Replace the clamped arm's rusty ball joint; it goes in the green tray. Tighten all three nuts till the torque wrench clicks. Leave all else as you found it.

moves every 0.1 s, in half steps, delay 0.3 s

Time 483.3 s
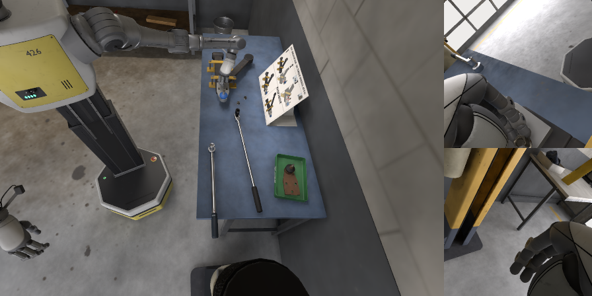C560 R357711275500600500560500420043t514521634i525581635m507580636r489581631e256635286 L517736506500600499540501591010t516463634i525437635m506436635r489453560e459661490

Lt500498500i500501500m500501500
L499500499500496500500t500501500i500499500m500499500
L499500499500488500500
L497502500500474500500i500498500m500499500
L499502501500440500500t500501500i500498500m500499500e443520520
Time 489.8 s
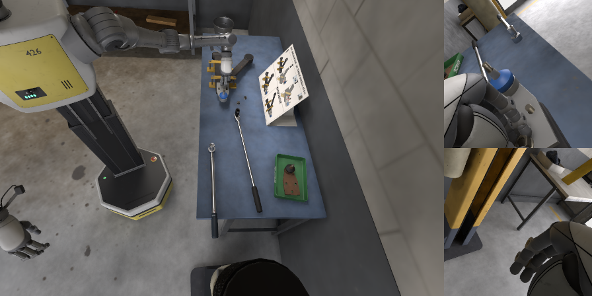C560 R356711275500600500560500420043t514521634i525581635m507580636r489581631e256634286 L517736506500600499501501600009t516463634i526437636m506438634r489454560e449663494

Lt499489497i498509497m500503499
Lt499489497i498509497
L494502503503502500500t499490497
Lt499490497
Lt499490497i498508497m500501499
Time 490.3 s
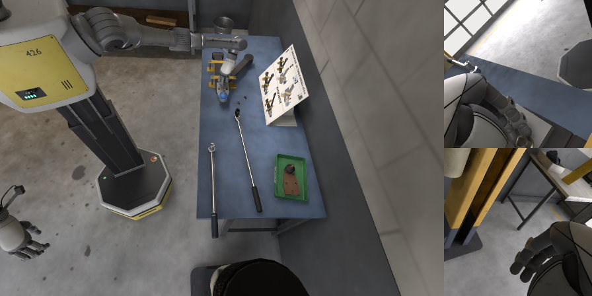C560 R357711275500600500560500420043t514521634i525581635m507580636r489581631e256634286 L517736506500600499541501591010t516463634i526437636m506438635r489454560e460659490

L497502503500500500500t499493498i499506498m500501500
Lt500497499i500502499
L497502503500502500500t500501500i501500500m500500501
Li500499500m500499500
L497498503500498500500t500501500
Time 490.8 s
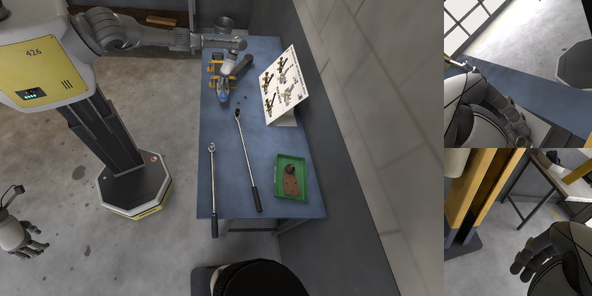C560 R357711275500600500560500420043t514521634i525581635m507580636r489581631e256634286 L517736506500600500541500591010t516464634i526437636m506438635r489454560e459659490

L497484503501490499500t500501500i499498500m500498499
L497468503501482499500t500503500i500497500m500497499e466488534
L500448500500468500500t499505500i499493500m500494500r500501503
L505440494499452499500t499503500i500494500r500501506
L518458484499428499500i500497500r500501506
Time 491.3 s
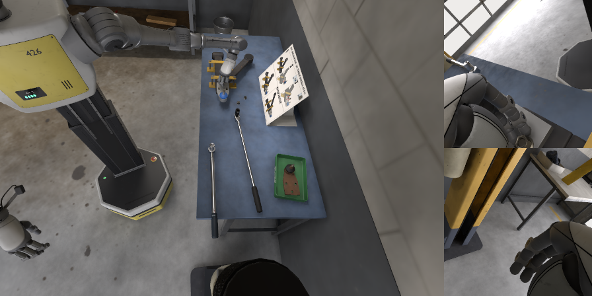C560 R357711275500600500560500420043t514521634i525581635m507580636r489581631e256634286 L517734506500600500538500593015t516465634i526434636m506435635r489454560e456658493

L529484475499408499500r500501506
L536500471499396499500r500501505
L537502469499392499500r500502504
L537500469499392499500r500501503
L539500468498392496500e434574457
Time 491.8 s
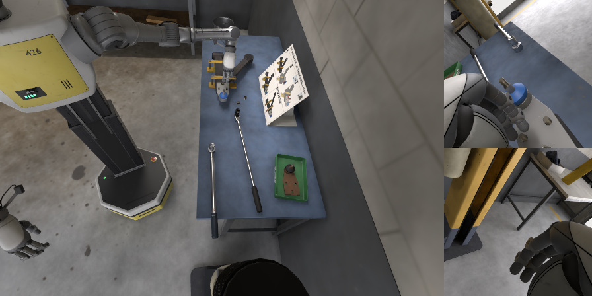C560 R356711275500600500560500420043t514521634i525581635m507580636r489581631e256634286 L522725502499600501481499598023t515469634i526429636m506430635r489455567e440664498

L537500466500392494500e450582436
L539500465501392496500e472588416
L540500466503394497500e500588395
L541502465503394497500e526586376
L540500466503392497500e550574363
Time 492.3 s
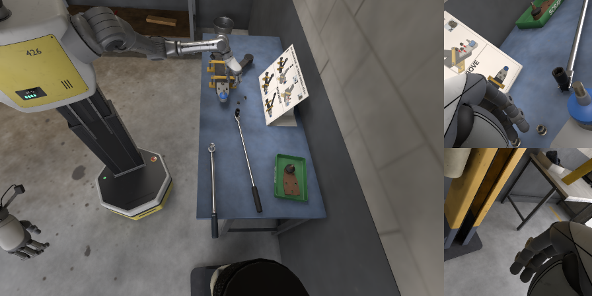C560 R356711275500600500560500420043t514521634i525581635m507580636r489581631e256634286 L532726495498600500409499542023t515469634i526429636m506430635r489457571e426681486

L539506468501394499500
L529534475503400500500
L518564484503410500500
L507580490504428501500
L501578496504444501500
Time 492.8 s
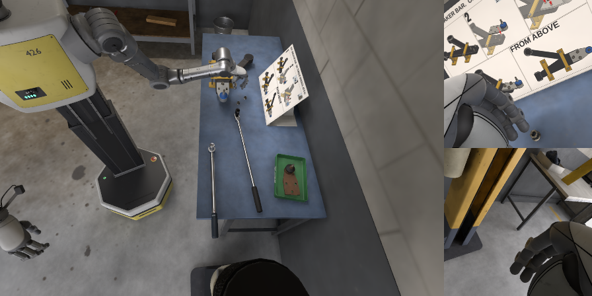C560 R357711275500600500560500420043t514521634i525581635m507580636r489581631e256634286 L542727487500600498412499452023t515469634i526429636m506430635r489457571e438698454

L499564499504458501500
L499546501503468500500
L500524500
L499508499501494499500
L497500500
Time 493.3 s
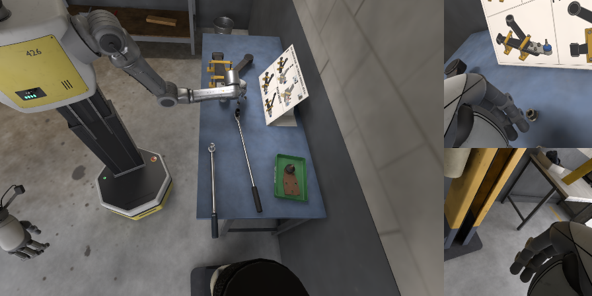C560 R357711275500600500560500420043t514521634i525581635m507580636r489581631e256634286 L543746485499600499449499414023t515469634i526429636m506430635r489457571e447699438

hold
hold
hold
L499518501500504500500
L500534503500506500500
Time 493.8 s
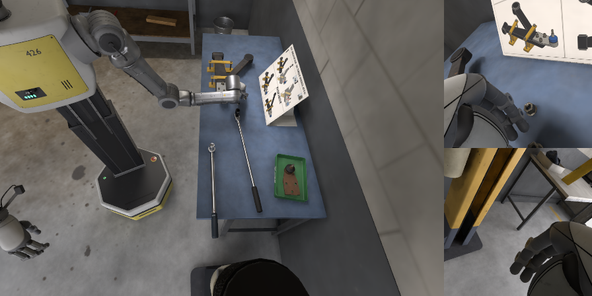C560 R356711275500600500560500420043t514521634i525581635m507580636r489581631e256634286 L543748485500600500454500411023t515469634i526429636m506430635r489457571e447699437

L499538501500506500500
L499528501
hold
L499504501
hold
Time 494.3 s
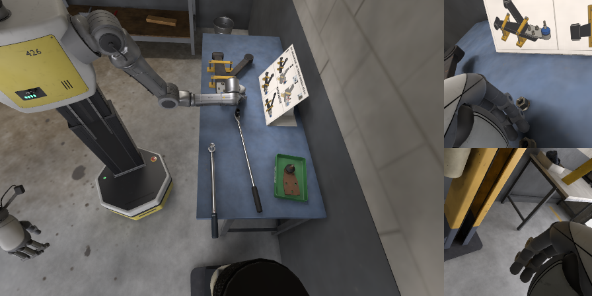C560 R357711275500600500560500420043t514521634i525581635m507580636r489581631e256634286 L544755485500600500450500413023t515469634i526429636m506430635r489457571e447699438

Li499500500
Lt500498500i499503500m500501500
L499502501500502500500t501495500i500506500m500504500
hold
Lt501495500i500506500m500504500
L497502500500498500500t501495500m500505500
L499502501500500500500t501489497i499506498m500504498r500500499
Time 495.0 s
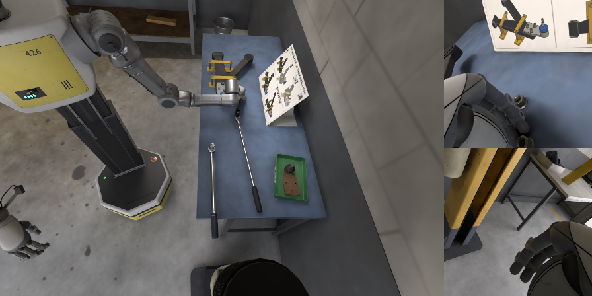C560 R356711275500600500560500420043t514521634i525581635m507580636r489581631e256634286 L544755485500600500450500414018t516467634i526433636m506432635r489457571e447699438

Lt502479492i498511495m500508496r500500497
Lt502478491i498512495m500508496
L499498501500498500500t501483494m500505498r500500497
L497484500t501483494i497513496m500506498r500500497
L499466501t501483494r500500497
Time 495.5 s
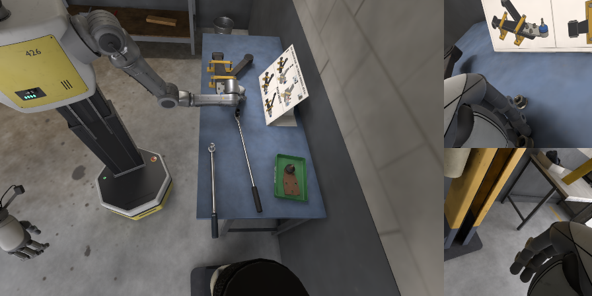C560 R356711275500600500560500420043t514521634i525581635m507580636r489581631e256634286 L544755485500600500450500414009t517462634i526435635m506438633r489456569e447700438

L499444501t501483494i497513496r500499497
L499426501t501484495m500505498r500499497
L499408501t500485495i498512496r500499497
L496400502499498501500t500486495i498511496m500504498r500499497
L483410506499482501500t500487496i498509497m500503499
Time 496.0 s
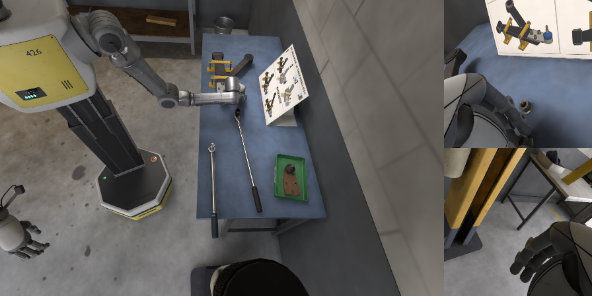C560 R357711275500600500560500420043t514521634i525581635m507580636r489581631e256634286 L544747485500600500450500413009t517461634i526435636m507438634r489456565e446700438

L466432510499464501500t500488496i498510497r500499498
L451462514500448500500t500489497r500499498
L441482516501438501500t500489497i498509497m500502499
L437494517500434503500t500490497e515498476
L437496517500432503500t500490497i498508497
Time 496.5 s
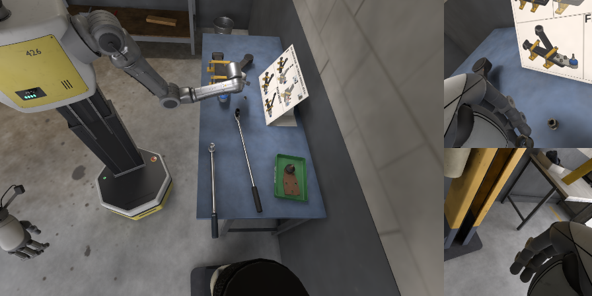C560 R356711275500600500560500420043t514521634i525581635m507580636r489581631e256634286 L539727486501600500465500406009t517462634i526436636m507438634r489454561e450699435

L438496519500432503500t500491497i498507497m500501499
L438496519500434503500t500491497
L440496517500436503500t500491498m500501500e530488474
L443496517501438501500t500489496i498509497m500502499e543482458
L449502513500446503500t500487496i498510497m500503499e545480455
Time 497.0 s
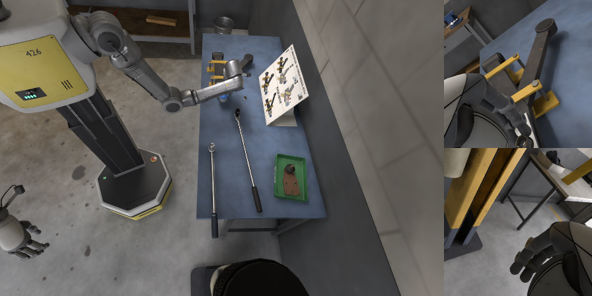C560 R356711275500600500560500420043t514521634i525581635m507580636r489581631e256634286 L524725491501600500522500403010t516463634i526436636m507438634r489454560e454698429

L458512510500456503500t500487496e539480465
L475524506500474503500t500488496e525486474
L490528505t500488496e511492483
L496520502t500488496
Lt500489496
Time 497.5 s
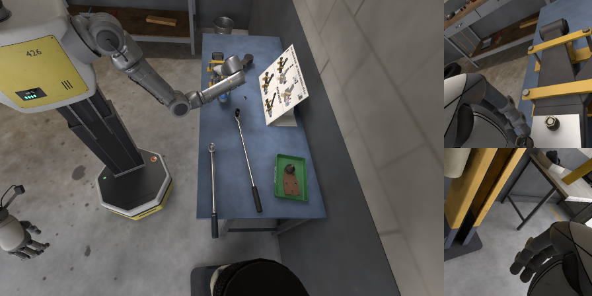C560 R357711275500600500560500420043t514521634i525581635m507580636r489581631e256634286 L512726495501600500563499423009t517462634i526436636m507438634r489454560e462694420

Lt499489496
Lt499489497
L499500501t499488496
L500508500t500487496
L501514501t500487496
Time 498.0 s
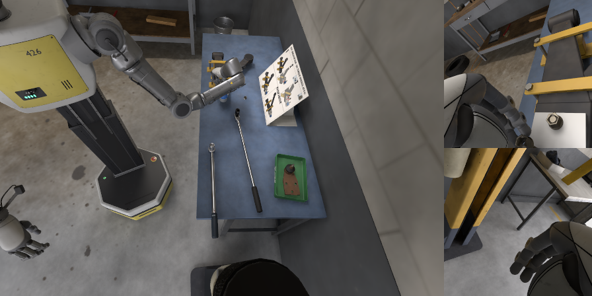C560 R356711275500600500560500420043t514521634i525581635m507580636r489581631e256634286 L511730495500600500565500424009t516462634i526436636m507438634r489454560e462694419

L500514500t499488496
L499510501t499488496m500502499
Lt499488497
L499502501t499488497
Lt499491497i498509497m500501500
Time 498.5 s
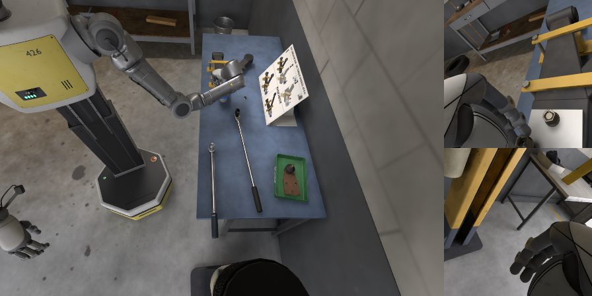C560 R357711275500600500560500420043t514521634i525581635m507580636r489581631e256634286 L511733495500600500565500424009t516462634i526436636m507438634r489454560e462694419

L497500503t499493498i498507498m500500501
L497500503t499494498i499506498m500499501
L497502500t498494498
Lt498494498r500500501
L499502501t498494498
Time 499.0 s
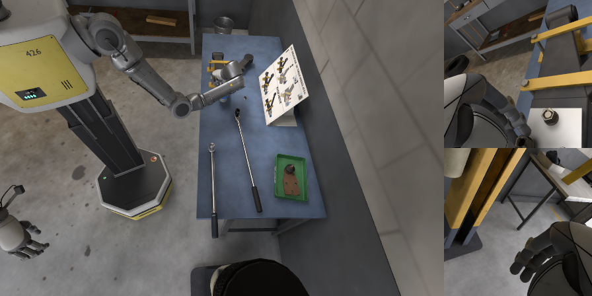C560 R356711275500600500560500420043t514521634i525581635m507580636r489581631e256634286 L511733495500600500565500424010t516463634i526436636m506438635r489454560e462694419

Lt498494498
Lt499493498m500501499
Lt499492497
Lt499491497i498506498
Lt499491497
L499500501500510500500t499489497i498507497m500502499
L499500501500528500500t499488496i498508497m500503499
L499500501500564500500t499488496
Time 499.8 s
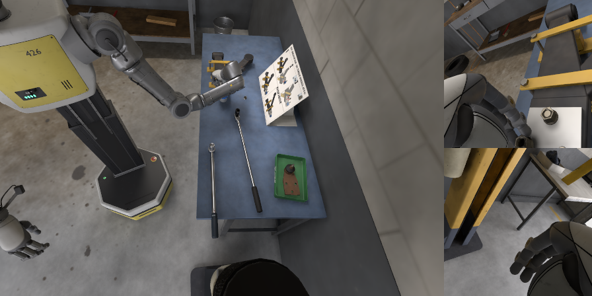C560 R356711275500600500560500420043t514521634i525581635m507580636r489581631e256634286 L511734495500600500565500424010t516463634i526437635m506437634r489454561e462694419

L496500502500596500500t499487496i498509497m500504499
L496500502500614497500t499485495i498510497m500505498
L496500502500618497500t499482494i498511496m500506497e377540535
L496500504499618499500t499482494
L496500504499618499500t499483494m500505498
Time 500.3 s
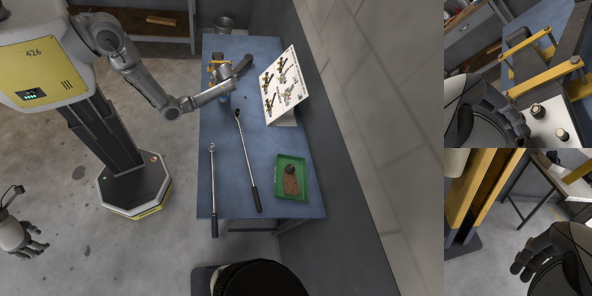C560 R356711275500600500560500420043t514521634i525581635m507580636r489581631e256634286 L511734495499600500509500400009t516462634i526437635m506437634r489454561e444702420

L496500504499618499500t499484494
L496500504500618497500t499484495i498510497m500504499
L497500506499618499500t499485495
L497500506497618497500t498485495
L499500504496618499500t498486495i498509496
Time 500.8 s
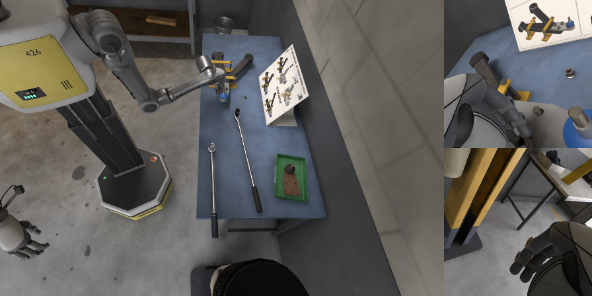C560 R356711275500600500560500420043t514521634i525581635m507580636r489581631e256634286 L511734495499600501419500442008t517462634i526437635m506438634r489454561e417705441

L499500504496618499500t498488496i498508497m501503498e483422652
L499502504497620500500t498489496
L499500504497618500500t497489497e547416616
L499500504496618502500t498488496m500504499
L499500501496618502500t498487495i498510496m500506498e596428571
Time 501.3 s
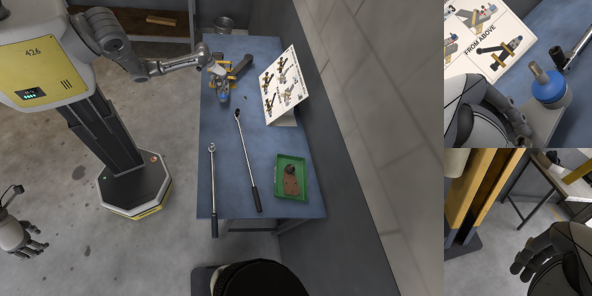C560 R356711275500600500560500420043t514521634i525581635m507580636r489581631e256634286 L511734495500600502409499541009t517462634i526437635m507437634r489454561e408689479

L499500501497618500500t498486495
L499500501499618501500t498486496i498510497
L499500501500618503500t498484495
L499498501500610503500t498484495i497509497e606438510
L497498503499572501500t498484495
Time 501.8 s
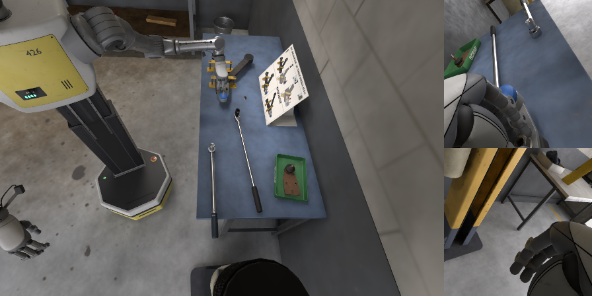C560 R357711275500600500560500420043t514521634i525581635m507580636r489581631e256634286 L511734495501600501490500600008t516462634i527438635m507437634r489454561e431671495

Lt498486495i497508497m500504499
Lt497488496i498508497m500503499
L496500502501500501500t497489496
Lt497489497
Lt497490497i498507498
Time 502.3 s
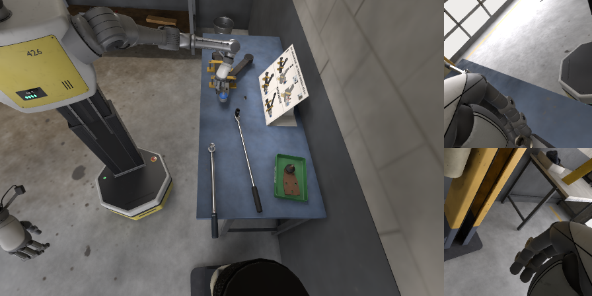C560 R357711275500600500560500420043t514521634i525581635m507580636r489581631e256634286 L511734495500600499542500591009t517462634i526437635m506437635r489454561e445662496

Lt498492497i499505498m500502499
L497500503500498500500t499497499i500502499m500501500
L497500503500494500500t500500499i500500499m500499500
L496500502500486500500t500501500i500499500
L496500502501474499500t500501500m500499500
L496500502501440499500t500501500i500499500m500499500
